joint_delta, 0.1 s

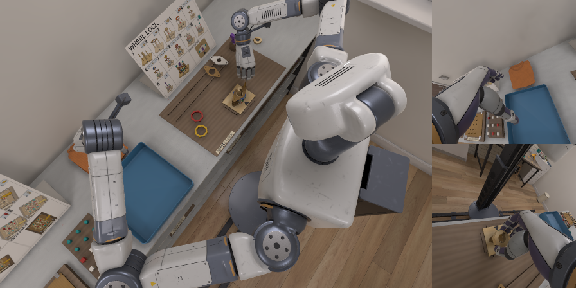R joints 91 88 -111 104 119 -84 -113, 325 -421 988, -1 -3 -100, -54 84 -2, 39, tips 15 18 125, 21 73 125, 4 73 126, -13 66 122, -27 69 109. L joints 87 37 -61 104 60 -99 56, 586 144 1243, 0 0 -100, -100 0 0, 96, tips 15 12 123, 21 -106 124, 4 -106 125, -13 -107 122, -28 -104 102. Torso joints 799. Base. Camera 185 232 1880, 15 -30 -94, -93 -37 -3

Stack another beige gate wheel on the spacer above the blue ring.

R506419482529464455399485t500508499i500495499m500497499r500500500l500500500 L496502499504498503502500 T504 B500500500
